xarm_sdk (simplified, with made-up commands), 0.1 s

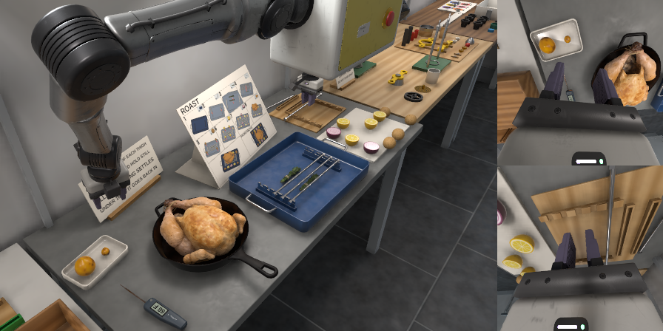R 330 -418 100, 0 0 -100, 100 5 0, 20. L 266 533 230, 30 -6 -95, -22 -98 -1, 50. Base. Camera -490 858 875, 54 -60 -60, -74 -67 0
right.set_servo_cartesian([330.4, -418.0, 100.0, 179.9, 0.1, 92.9])
right.set_gripper_position(182)
left.set_servo_cartesian([265.9, 533.2, 229.6, -179.7, -18.1, -12.8])
left.set_gripper_position(451)
base.move(0.0, 0.0, 0.0)

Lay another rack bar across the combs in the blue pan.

right.set_servo_cartesian([359.9, -464.1, 101.0, 179.9, 0.1, 93.4])
left.set_servo_cartesian([266.0, 533.2, 229.7, -179.6, -18.1, -12.8])
